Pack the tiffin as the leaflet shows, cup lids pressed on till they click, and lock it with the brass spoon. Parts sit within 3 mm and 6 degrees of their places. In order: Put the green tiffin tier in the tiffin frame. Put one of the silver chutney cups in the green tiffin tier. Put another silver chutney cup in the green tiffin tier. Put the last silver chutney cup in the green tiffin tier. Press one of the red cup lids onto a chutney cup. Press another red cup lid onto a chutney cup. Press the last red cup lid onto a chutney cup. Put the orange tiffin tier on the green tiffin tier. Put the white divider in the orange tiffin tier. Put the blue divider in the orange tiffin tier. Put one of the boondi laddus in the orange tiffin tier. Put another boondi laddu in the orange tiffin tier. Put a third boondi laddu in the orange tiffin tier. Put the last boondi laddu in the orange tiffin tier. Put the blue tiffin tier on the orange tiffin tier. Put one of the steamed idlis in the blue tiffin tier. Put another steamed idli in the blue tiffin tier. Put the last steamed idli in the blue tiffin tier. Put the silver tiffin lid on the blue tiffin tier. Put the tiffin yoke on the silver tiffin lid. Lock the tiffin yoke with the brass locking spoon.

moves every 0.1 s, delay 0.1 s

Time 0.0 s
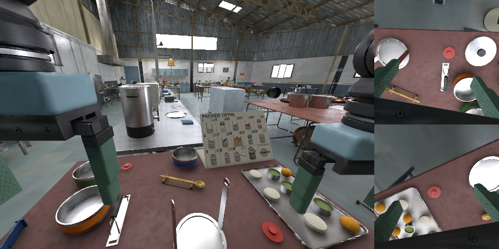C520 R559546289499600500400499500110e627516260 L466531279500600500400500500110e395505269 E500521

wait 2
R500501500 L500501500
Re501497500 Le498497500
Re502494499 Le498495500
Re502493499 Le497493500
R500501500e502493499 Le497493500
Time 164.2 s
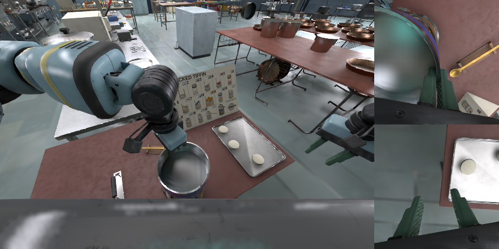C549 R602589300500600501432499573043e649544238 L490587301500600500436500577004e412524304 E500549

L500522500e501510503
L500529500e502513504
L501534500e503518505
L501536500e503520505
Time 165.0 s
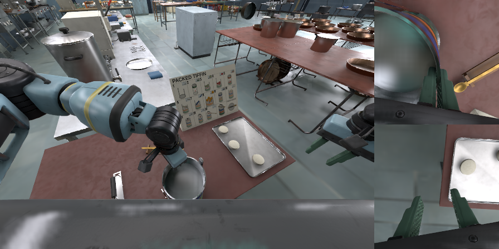C549 R602589300500600501432499573043e649544238 L490610301501600500436500577004e415537307 E500549

hold
L499503500500500500500
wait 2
L500500500
hold
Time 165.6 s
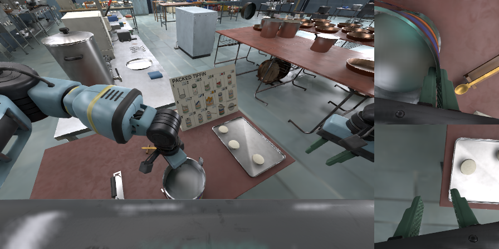C549 R602589300500600501432499573043e649544238 L490613301501600500436501577004e415538308 E500549

hold
hold
hold
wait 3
L500500500500500500540
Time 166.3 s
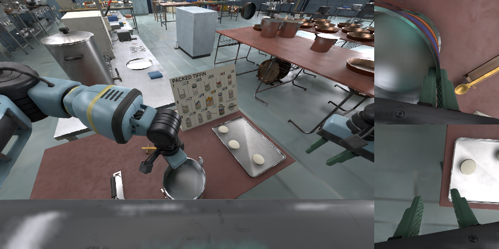C549 R602589300500600501432499573043e649544238 L490613301501600500436501577004e415538308 E500549

L500500500500500500540
L500500500500500500540
L500500500500500500534
hold
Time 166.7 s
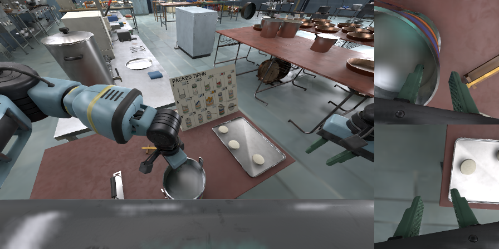C549 R602589300500600501432499573043e649544238 L490613301501600500436501577040e415538308 E500549

hold
L500499500
L500493500
L499485500
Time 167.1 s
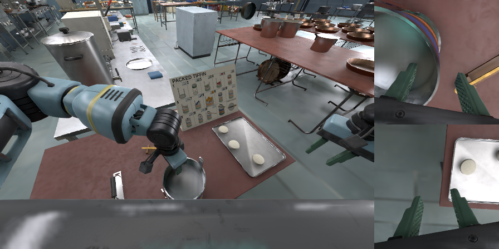C549 R602589300500600501432499573043e649544238 L490612301501600500436501577060e415538308 E500549

L499476500
L496471500
L486475501
L473483502
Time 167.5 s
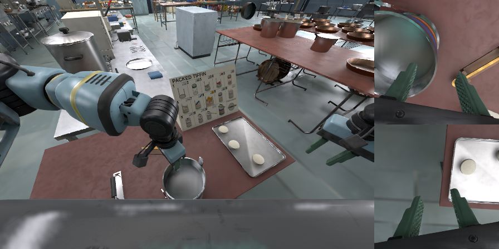C549 R602589300500600501432499573043e649544238 L489603301501600500436501577060e413533306 E500549

L458488502
L447490502e449496471
L441491502e445497463
L439491501e445502456
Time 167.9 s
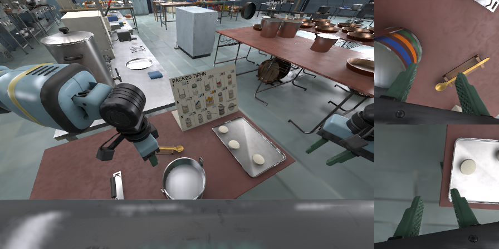C549 R602589299500600501432499573043e649544238 L469596302501600500436501577060e395530297 E500549

L439492500e449505451
L439493499
L439494498
L439493497
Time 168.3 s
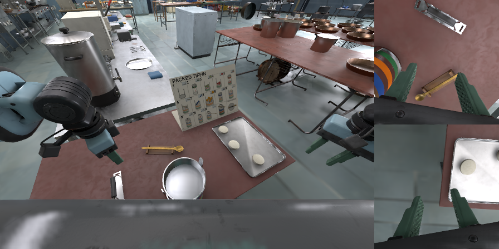C549 R602589300500600501432499573043e649544238 L442593302501600501436500577060e372533275 E500549

L439493495
L441493494
L447494494
L455495495
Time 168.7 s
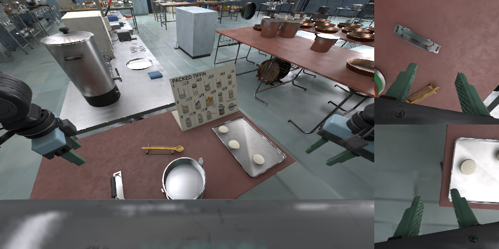C549 R602589300500600501432499573043e649544238 L416590300501600501436500577060e359540250 E500549

L468497496
L480498497
L491499499
hold
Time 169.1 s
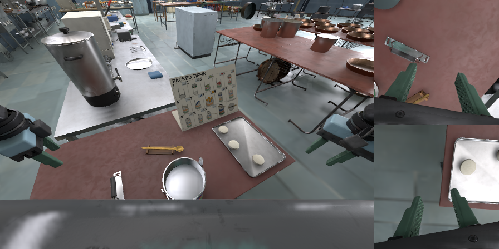C549 R602589300500600501432499573043e649544238 L404588298501600501436500577060e357544237 E500549

hold
L500500500
B499500502
B495497511
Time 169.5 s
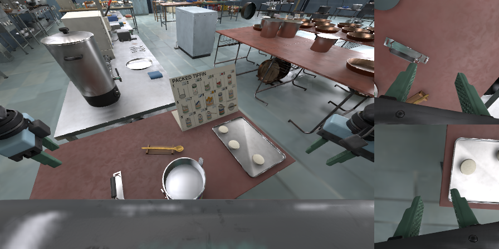C549 R602589300500600501432499573043e649544238 L404588298500600501436499577060e357544237 E500549

B488491527
B481486544
B475482557
B473480562
